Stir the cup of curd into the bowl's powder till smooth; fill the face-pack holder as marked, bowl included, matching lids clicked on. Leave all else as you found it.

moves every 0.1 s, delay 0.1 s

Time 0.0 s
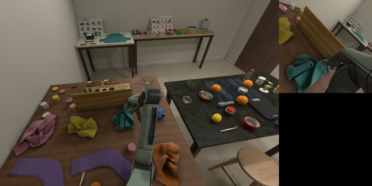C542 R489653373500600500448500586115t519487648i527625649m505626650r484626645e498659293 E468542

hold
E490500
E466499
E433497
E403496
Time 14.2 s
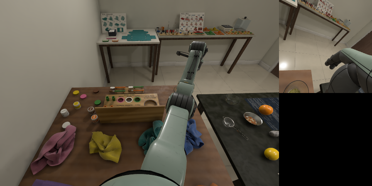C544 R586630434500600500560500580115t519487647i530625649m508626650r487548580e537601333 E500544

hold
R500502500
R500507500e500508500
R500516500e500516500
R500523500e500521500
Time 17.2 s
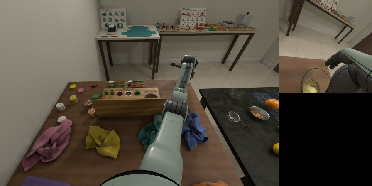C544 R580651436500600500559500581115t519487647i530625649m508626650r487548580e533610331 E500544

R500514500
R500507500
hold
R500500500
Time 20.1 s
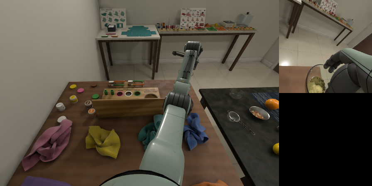C544 R580629436500600500558500581098t519495650i531613651m508610650r487550570e534601334 E500544

R500449500
R500453500r500502499
R499458500
R499468500
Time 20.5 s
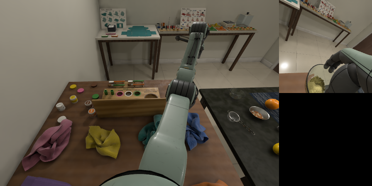C544 R580607436500600500558500581097t519495650i530612651m508610650r487551568e535587337 E500544

R500479500
R500490500
R500497500
hold
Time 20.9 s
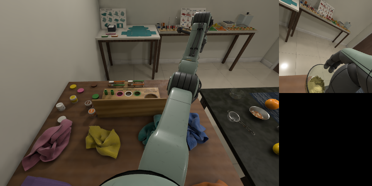C544 R580599436500600500558500581097t519495650i530612651m508610650r487552567e535579338 E500544

hold
hold
B498500503
B495500508
B491500514
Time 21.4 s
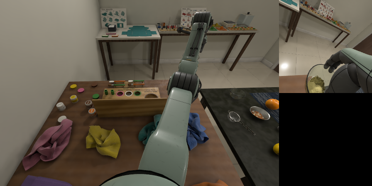C544 R580600436500600500558500581097t519495650i530612651m508610650r487552567e536579337 E500544

B487500519
B483500525
R499499499 B479499530
B476499535
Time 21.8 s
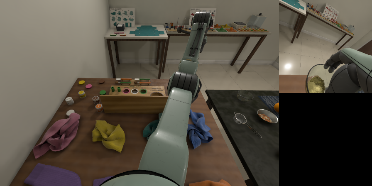C544 R580599436500600500558500581097t519495650i530612651m508610650r487552567e537579338 E500544

R498499500 B473499539
Rt500511502 B470499543
B467499548
B464498552
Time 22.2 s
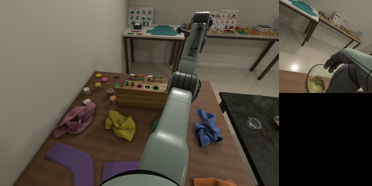C544 R580600436500600500558500581097t519495649i530612651m508610650r487552567e537579339 E500544

R499498499 B462498556
B460498558
B458498560
B456497563
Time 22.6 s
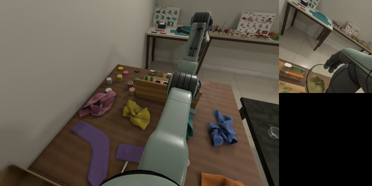C544 R580599436500600500558500581097t520494649i530612651m508610650r487552567e538579339 E500544

B455497565
R499499500 B454497565
B454497566
B453497568
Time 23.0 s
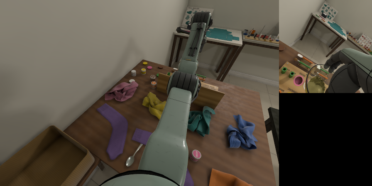C544 R580599436500600500558500581097t520494649i530612651m508610650r487552567e538578339 E500544

B453497567
B454497566
B454497566
R500500500 B455497565
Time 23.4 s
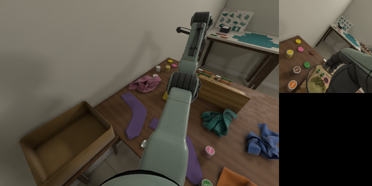C544 R580599436500600500558500581097t520494649i530612651m508610650r487552567e538578339 E500544

B456497563
B458497561
B459497558
B462497554
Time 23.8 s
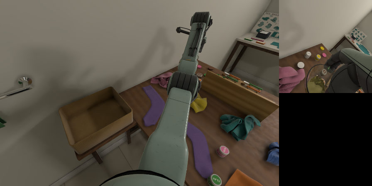C544 R580599437500600500558500581097t520494649i530612651m508610650r487552567e538579339 E500544

B464498550
R501500500 B467498545
Rt499511502m500491500 B470498543
B473498539
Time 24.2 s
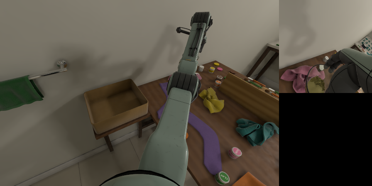C544 R580599436500600500558500581097t520494649i530612651m508610650r487552567e537579339 E500544

R500500500 B476498534
B479499528
R502500500 B483499523
R502500500 B487499519
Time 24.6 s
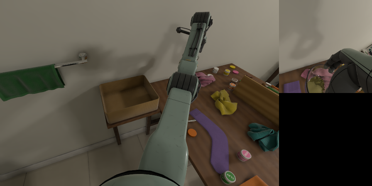C544 R580599436500600500558500581098t519494649i530612651m508610650r487552567e536579339 E500544

B491499515
R501500500 B494499509
R501500500
B495499498
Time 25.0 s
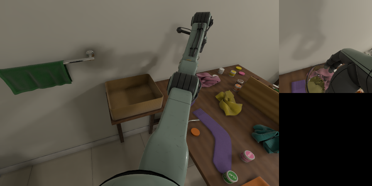C544 R581599436500600500558500581098t519494649i530612651m508610650r487552567e536579338 E500544

B488499490
B479499478
R501496496501501500500 B471500465
R503497496 B463501454
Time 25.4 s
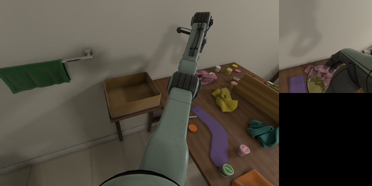C544 R580600436500600499558500581098t519494649i530612651m508610650r487552567e535578339 E500544

B456502446
R501499498 B451503441
B447503437
B443504435
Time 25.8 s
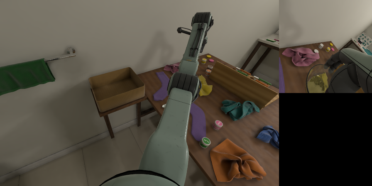C544 R581600436500600500559500581098t519494649i530612651m508610650r487552567e533579341 E500544

B440505433
R501498499 B440505433
B441505436
B442505439
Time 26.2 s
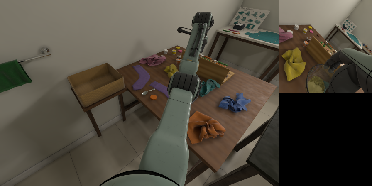C544 R581599436500600500559500581098t519494649i530612651m508610650r487552567e532579342 E500544

B445504444
R498500500 B449504449
B454504454
R499500501 B461503462
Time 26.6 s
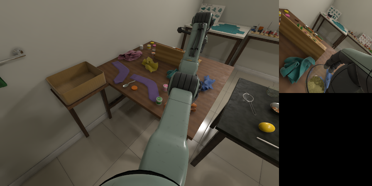C544 R581599436500600500559500581098t519494649i530612651m508610650r487552567e533579341 E500544

B468502472
R497500502 B476502479
R497501502 B484502486
R498501502
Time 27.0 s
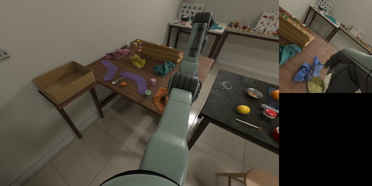C544 R581599436500600501559500581098t519494649i530612651m508610650r487552567e535579339 E500544

hold
hold
hold
hold
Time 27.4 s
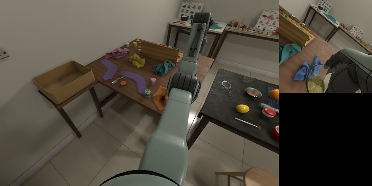C544 R580600436500600500559500581098t519494649i530612651m508610650r487552567e536579337 E500544

hold
hold
hold
hold
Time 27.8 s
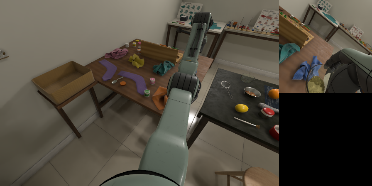C544 R580599436500600500559500581098t519494649i530612651m508610650r487552567e535579338 E500544

hold
B500500500
hold
B503500496
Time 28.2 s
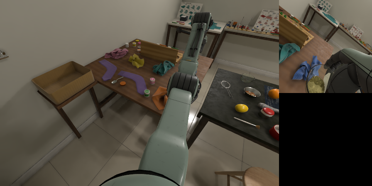C544 R580599436500600500559500581098t519494649i530612651m508610650r487552567e535579338 E500544

B509500488
B516500475
R501502501 B523499461
R503501501 B529498450
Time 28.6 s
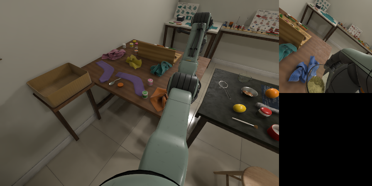C544 R580599436500600500559500581098t519494649i530612651m508610650r487552567e534579337 E500544

R504500500 B535498441
B539497436
R500500500 B542496432
B543496431
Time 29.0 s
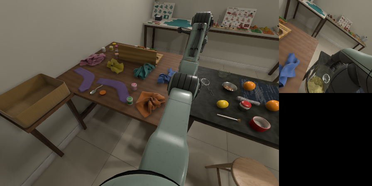C544 R581599436500600500559500581098t519494649i530612651m508610650r487552567e533579336 E500544

Rt501511502i500496501 B544496433
B543496435
B541496438
B538496444
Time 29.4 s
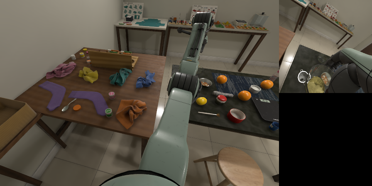C544 R581600436500600500559500581098t520494649i530612651m508610650r487552567e533579336 E500544

B534496452
R499499499 B528497463
B522497473
R497498500 B515498482
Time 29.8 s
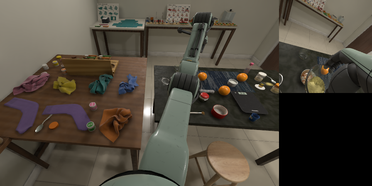C544 R581600436500600500559500581098t520494649i530612651m508609650r487552567e534579336 E500544

R497498500 B507498492
hold
hold
hold
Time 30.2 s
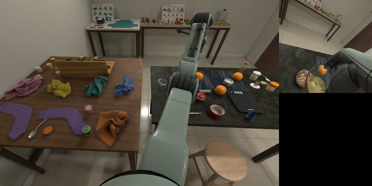C544 R580599436500600500559500581098t520494649i531612651m508609650r487552567e535579338 E500544

hold
hold
Rt499512502m500492500
hold
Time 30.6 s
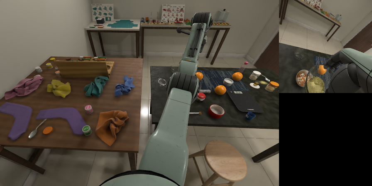C544 R580600436500600500559500581098t520494649i531612651m508609650r487552567e535579337 E500544

hold
hold
R490502498 B500500500
R479504496500499500500
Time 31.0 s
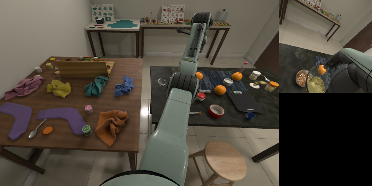C544 R580599436500600500559500581097t519494649i531612651m508610650r487552567e535579338 E500544

R466508495500498500500
R456510493500498500500
R450512492499498500500
R448512492499497500500
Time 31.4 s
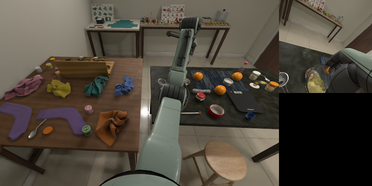C544 R564603433500600501557499582097t519494649i531612651m508610650r487552567e529593338 E500544

R448511491499497500500
R448512491499497501500
R448512492499497501500
R448512492
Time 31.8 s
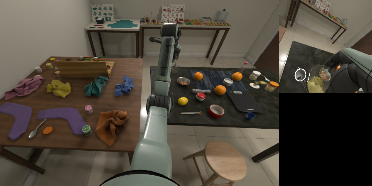C544 R541609430500600501553499585097t519494649i531612651m508610650r487552567e516606337 E500544

R447512492499498500500
R448511491499497500500
R448511491499497501500
R448512492500497501500
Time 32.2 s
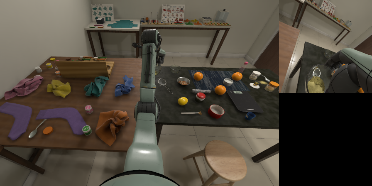C544 R518614426500600500550499586097t519494649i531612651m508610650r487552567e503615336 E500544

R449512492500497500500
R449512491499497500500
R449511491
R449511492500498501500
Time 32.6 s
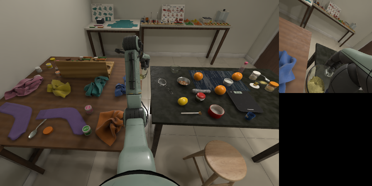C544 R494620422500600500547500588097t519494649i531612651m508610650r487552567e490622332 E500544

R449512492500497500500
R449512491499497500500
R449511491499497501500
R449512492500497501500
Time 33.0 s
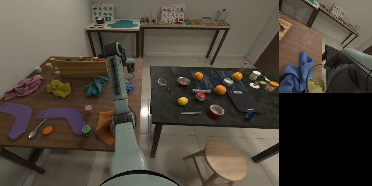C544 R471625418500600500543500590097t519494649i531612651m508610650r487552567e478626328 E500544

R449512492500497500500
R449511491500498500500
R449511491500498501500
R449511491500497501500
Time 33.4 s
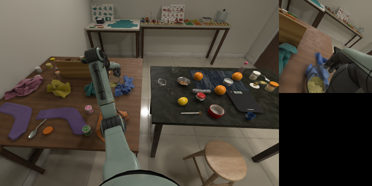C544 R448630415500600500540500592097t519494649i531612651m508610650r487552567e466627324 E500544

R449511492500497500500
R449511492500497500500
R449511492
R450511491500498501500
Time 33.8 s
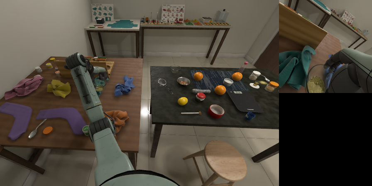C544 R425636411500600500536500593097t519494649i531612651m508610650r487552567e455626319 E500544

R450511491500497501500
R449511491501497500500
R449511492501497500500
R450511491500497501500
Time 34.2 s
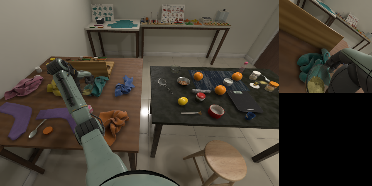C544 R402641407500600500532500595097t519494649i531612651m508610650r487552567e444622315 E500544

R453510492500498501500
R457509493500498501500
R467507494
R479504496501499501500
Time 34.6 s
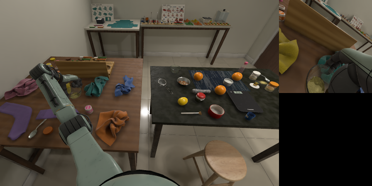C544 R382646404500600499529501596097t519494649i531612651m508610650r487552567e434614313 E500544

R490501499
hold
hold
hold
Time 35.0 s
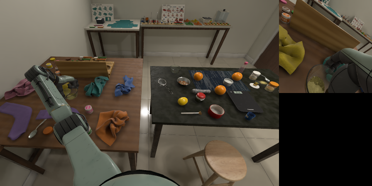C544 R378647403499600500529500596097t519494649i531612651m508610650r487552567e431611312 E500544

hold
hold
R501507500
R501515500
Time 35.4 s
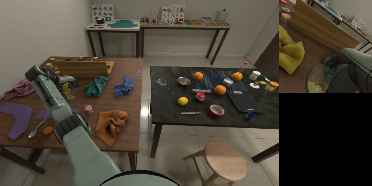C544 R378647403499600500529500596097t519494649i531612651m508610650r487552567e431611312 E500544

R501520500
R501520500
R501516500
R501511500
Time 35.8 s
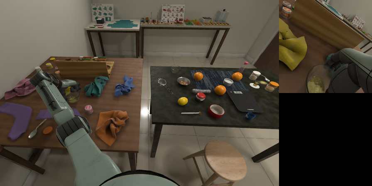C544 R378656403499600500529500596097t519494649i531612651m508610650r487552567e432614311 E500544

R500505500
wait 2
Rt500509502i499497501m500494500
Rt500503501i500499500m500498500
Rt500499500i500501500m500501500
hold
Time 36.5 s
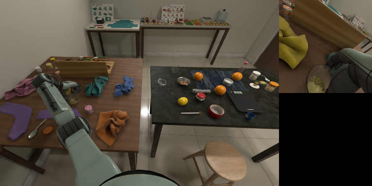C544 R378658403499600500529500596099t519493649i530612651m508610650r487552567e432615311 E500544

Ri500501500m500501500
Rt500501500i500501500m500501500
Rt500498499i500502500m500503500
Rt500497499i500504500m500504500
Ri500502500m500503500
